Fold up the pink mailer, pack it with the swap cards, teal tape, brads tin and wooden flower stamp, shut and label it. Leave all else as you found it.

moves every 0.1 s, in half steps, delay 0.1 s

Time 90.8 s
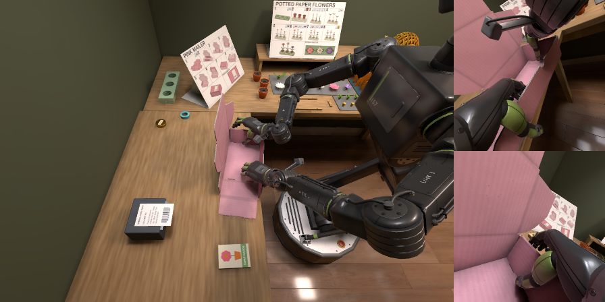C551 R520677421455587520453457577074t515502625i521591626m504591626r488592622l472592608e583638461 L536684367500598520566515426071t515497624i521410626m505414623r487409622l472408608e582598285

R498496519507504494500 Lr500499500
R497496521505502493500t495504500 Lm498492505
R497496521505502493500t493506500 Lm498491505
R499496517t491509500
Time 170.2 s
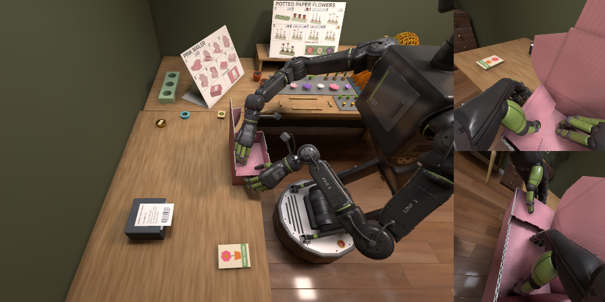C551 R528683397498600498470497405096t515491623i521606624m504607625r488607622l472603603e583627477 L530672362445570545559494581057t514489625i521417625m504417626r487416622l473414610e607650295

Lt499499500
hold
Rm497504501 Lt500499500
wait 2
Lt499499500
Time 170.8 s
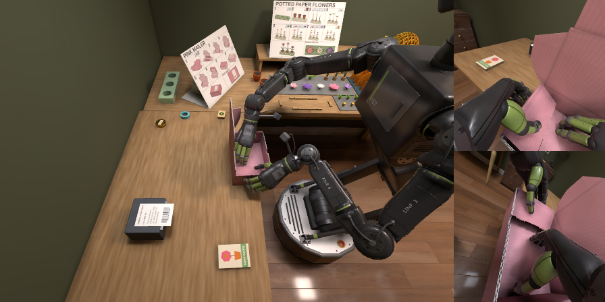C551 R528683397498600498470497405096t515491623i521606624m504606625r488607622l472603603e583627477 L530672362445570545559494581057t515489625i521417625m504417626r487416622l473414610e607650295

hold
hold
L495510498480500500500
L494514499461500500500t499499499e471496527
Rm498504501 L497516503457492499500e465500546
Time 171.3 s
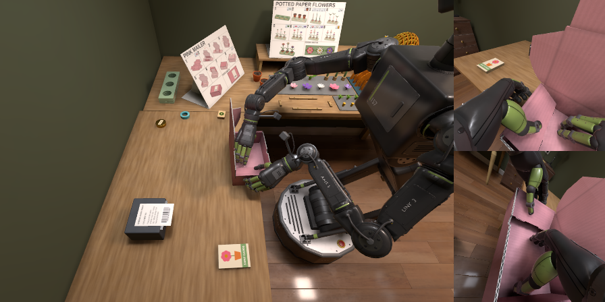C551 R528683397497600497470497405096t515491622i521606624m504606625r488607622l472603603e583627477 L529672362445574539559502581058t516490625i521417625m504417626r487416622l473414610e606650296

L498516504461482498500e469508556
L501512503477484499500t497499500
Rm498504500 Lt497500500
Rm498504500 L498506495496498498500
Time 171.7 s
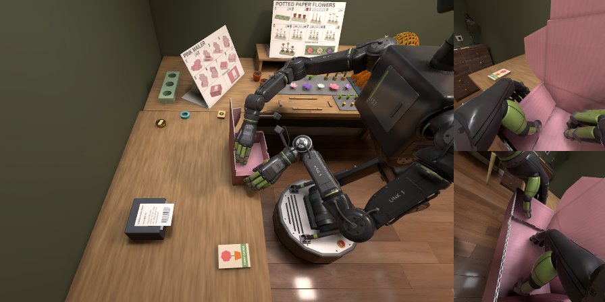C551 R528683397498600497470497405096t515491623i521606624m504607626r488607622l472603603e583627477 L529674362442580517552519584057t516489624i521417625m504417626r487416622l473414610e600651305

L498506495
Lt497500501
hold
Lt496500501
Lt496500500
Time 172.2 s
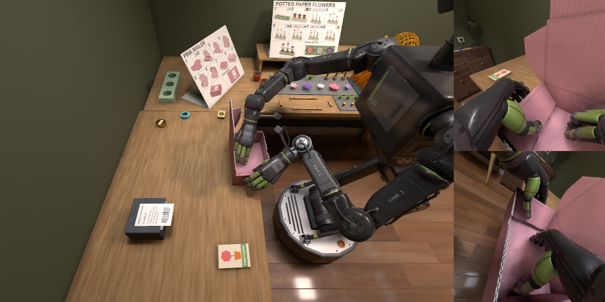C551 R528683397498600497470497405096t515491623i521606624m504607625r488607622l472603603e583627477 L529675362442580516551520583058t516489625i521417625m504417626r487416622l473414610e600651306

hold
hold
Lt497501499
hold
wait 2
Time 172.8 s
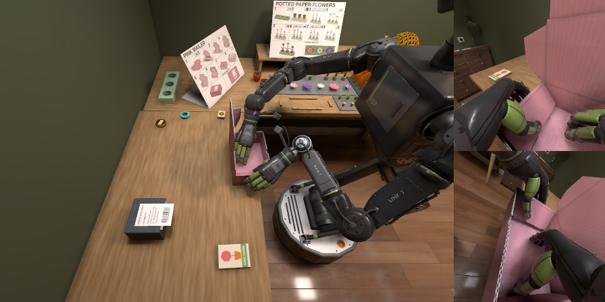C551 R528683397498600497470497405096t515491623i521606624m504606625r488607622l472603603e583627477 L529675362442580516551520583058t515490624i521417625m504417626r487416622l473414610e600651306

hold
hold
hold
hold
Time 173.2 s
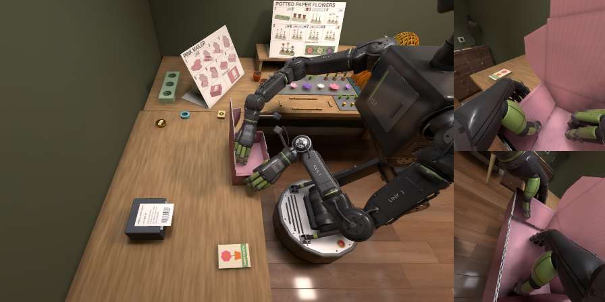C551 R528683397498600497470497405096t515491623i521606624m504606625r488607622l472603603e583627477 L529675362443580516551520584058t515490624i521417625m504417626r487416622l473414610e600651306

hold
L504506502488488497500
L507510505475480493500
L502510505463486490500t498500500
L496508498457498488500t498499500
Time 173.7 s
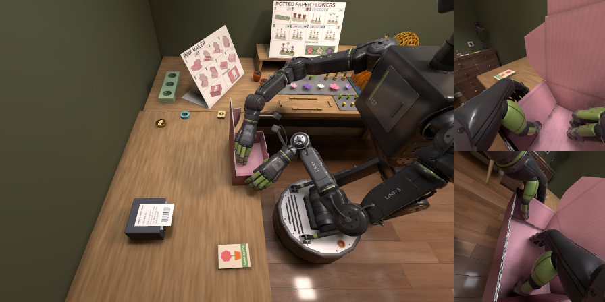C551 R528683397498600497470497405096t515491622i521606624m504606625r488607622l472603603e583627477 L530676362444583501544528585059t515490624i521417625m504417626r487416622l473414610e597652314

R507532505 L492506494459512484500
R505532509 L489504491463520484500e477476492
R506532511 L489504486470524483500e481474479
R506532511t503500500 L490502483478526481500e487476470
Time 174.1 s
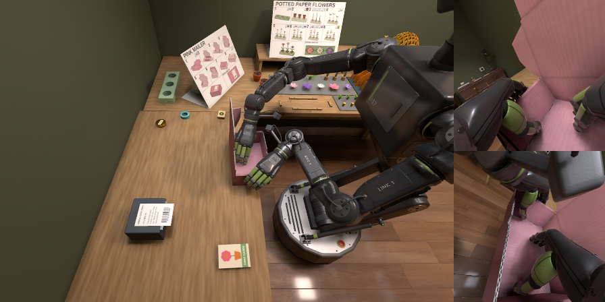C551 R528683398498600498470497405096t516492623i521606624m504608625r488607622l472603603e583627477 L529677361452586481556546569060t516492624i521417625m504417626r487416622l473414610e592647315

R505532513m498502501 L492500479480522480500
Rm498500501 L492498479482516481500t492494501
R504532511 L495498482490510489500t492493501i500502500m500501500
Rm497498501 Lt491487500i500504500m500502500r500506500l500506500
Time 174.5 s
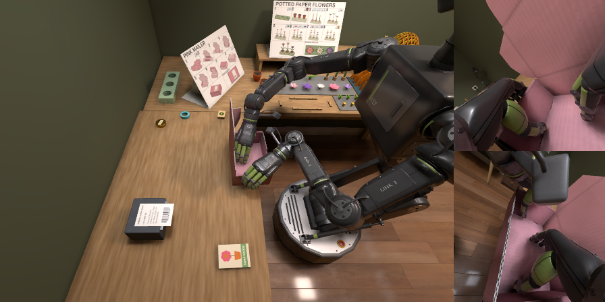C551 R528683399498600498470498405096t517495623i521606624m505611625r488607622l472603603e583627477 L528676359461589477571545555066t525498624i521417625m504417626r487416622l473414610e590644311

Rm497497501 Lt491479499i500507500m500504499
R507532510m497495501 Lt491470497i499511499m500506499
Rm498494501
Rm498493502 Lt490477498i500506499r500502500l500502500
